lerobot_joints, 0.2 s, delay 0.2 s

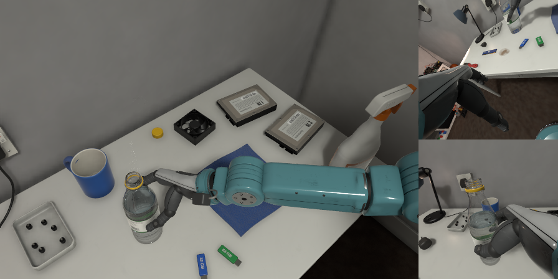R joints 11 6 3 74 5 -23 64, 566 -281 91, 59 48 -65, 63 -77 0, 54, tips 17 15 124, 20 84 125, 4 84 125. L joints 0 6 -60 108 -31 -82 59, 283 -9 94, 0 0 -100, -100 0 0, 96, tips 15 12 123, 21 -106 124, 4 -106 125. Torso joints 426. Camera 426 2 679, 4 -63 -77, -100 -9 2
{"right_j1.pos": 10.7, "right_j2.pos": 6.2, "right_j3.pos": 3.2, "right_j4.pos": 73.8, "right_j5.pos": 4.8, "right_j6.pos": -23.1, "right_j7.pos": 64.1, "right_grip.pos": 56, "right_thumb_x.pos": 16.9, "right_thumb_y.pos": 14.8, "right_thumb_z.pos": 124.3, "right_index_x.pos": 20.5, "right_index_y.pos": 83.6, "right_index_z.pos": 125.3, "right_middle_x.pos": 4.1, "right_middle_y.pos": 84.5, "right_middle_z.pos": 125.1, "left_j1.pos": 0.3, "left_j2.pos": 5.9, "left_j3.pos": -59.6, "left_j4.pos": 107.7, "left_j5.pos": -31.0, "left_j6.pos": -82.0, "left_j7.pos": 59.0, "left_grip.pos": 100, "left_thumb_x.pos": 15.2, "left_thumb_y.pos": 11.9, "left_thumb_z.pos": 123.1, "left_index_x.pos": 21.2, "left_index_y.pos": -105.6, "left_index_z.pos": 124.3, "left_middle_x.pos": 4.1, "left_middle_y.pos": -106.2, "left_middle_z.pos": 125.3, "t1.pos": 425.7}

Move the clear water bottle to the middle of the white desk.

{"right_j1.pos": 10.8, "right_j2.pos": 6.2, "right_j3.pos": 3.2, "right_j4.pos": 73.6, "right_j5.pos": 4.8, "right_j6.pos": -23.2, "right_j7.pos": 64.1, "right_grip.pos": 61, "right_thumb_x.pos": 16.7, "right_thumb_y.pos": 12.2, "right_thumb_z.pos": 124.5, "right_index_x.pos": 20.6, "right_index_y.pos": 87.0, "right_index_z.pos": 125.3, "right_middle_x.pos": 4.1, "right_middle_y.pos": 87.8, "right_middle_z.pos": 125.1, "left_j1.pos": 0.3, "left_j2.pos": 5.9, "left_j3.pos": -59.6, "left_j4.pos": 107.7, "left_j5.pos": -31.0, "left_j6.pos": -82.0, "left_j7.pos": 59.0, "left_grip.pos": 100, "left_thumb_x.pos": 15.2, "left_thumb_y.pos": 11.9, "left_thumb_z.pos": 123.1, "left_index_x.pos": 21.2, "left_index_y.pos": -105.6, "left_index_z.pos": 124.3, "left_middle_x.pos": 4.1, "left_middle_y.pos": -106.2, "left_middle_z.pos": 125.3, "t1.pos": 425.7}
